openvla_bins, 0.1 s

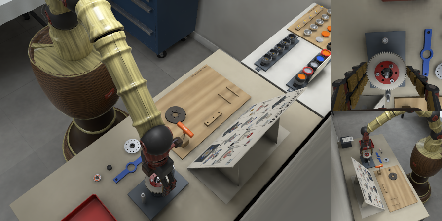R -27 230 970, -1 56 83, -69 -60 40, 87. Base. Camera 1039, 1 -56 -83

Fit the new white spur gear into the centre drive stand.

129 127 129 128 128 128 150 128 128 128
